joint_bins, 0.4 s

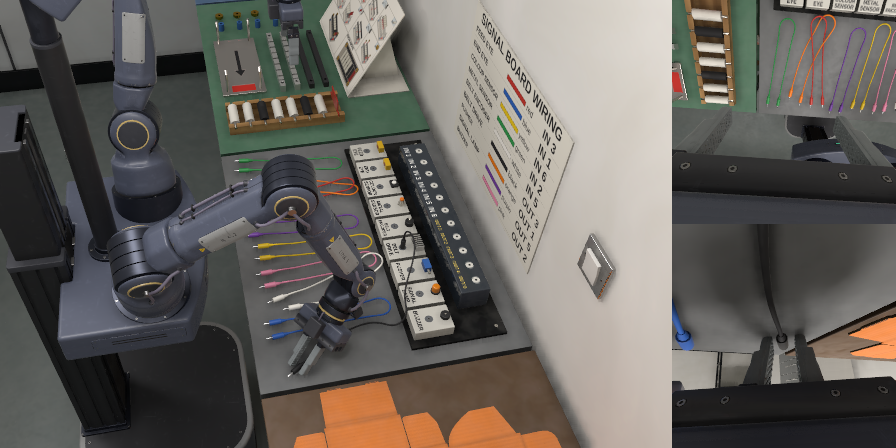R joints -5 56 -19 99 -33 67 -13, 342 -322 16, -59 -40 -70, 56 -83 0, 22. L joints -4 10 1 77 -20 95 4, 429 292 387, 0 0 -100, 0 -100 0, 110. Torso joints 522. Base. Camera 213 -1123 1328, 16 66 -73, 98 -21 3

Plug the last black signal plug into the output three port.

128 128 128 128 128 128 128 1 128 128 128 128 128 128 128 255 128 128 128 128
